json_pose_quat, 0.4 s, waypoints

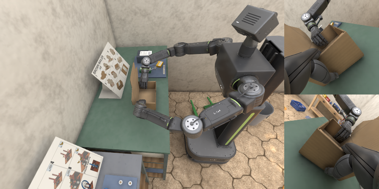R 609 -104 31, 4 18 -98, 6 98 19, 5, tips 13 27 104, 17 44 105, 3 45 106, -10 48 102, -23 54 92. L 608 101 31, 4 -17 -98, -5 98 -17, 5, tips 13 -28 105, 18 -45 105, 4 -46 105, -10 -47 102, -23 -52 92. Base. Camera 485 680 844, 14 -65 -75, -99 -9 -10
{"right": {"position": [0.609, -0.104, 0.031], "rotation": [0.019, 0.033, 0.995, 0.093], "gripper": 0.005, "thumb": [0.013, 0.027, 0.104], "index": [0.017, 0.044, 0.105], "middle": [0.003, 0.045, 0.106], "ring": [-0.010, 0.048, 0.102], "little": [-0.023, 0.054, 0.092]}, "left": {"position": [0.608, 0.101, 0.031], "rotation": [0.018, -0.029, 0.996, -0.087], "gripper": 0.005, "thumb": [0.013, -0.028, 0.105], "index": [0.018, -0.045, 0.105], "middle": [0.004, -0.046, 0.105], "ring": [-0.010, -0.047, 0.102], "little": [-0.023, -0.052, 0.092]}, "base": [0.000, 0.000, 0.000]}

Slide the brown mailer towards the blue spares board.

{"right": {"position": [0.609, -0.104, 0.032], "rotation": [0.019, 0.037, 0.994, 0.096], "gripper": 0.000, "thumb": [0.014, 0.042, 0.099], "index": [0.017, 0.038, 0.103], "middle": [0.004, 0.038, 0.103], "ring": [-0.010, 0.046, 0.101], "little": [-0.023, 0.053, 0.092]}, "left": {"position": [0.608, 0.104, 0.032], "rotation": [0.019, -0.034, 0.995, -0.093], "gripper": 0.000, "thumb": [0.014, -0.044, 0.099], "index": [0.017, -0.038, 0.103], "middle": [0.004, -0.042, 0.103], "ring": [-0.011, -0.046, 0.102], "little": [-0.023, -0.051, 0.092]}, "base": [0.000, 0.001, 0.000]}
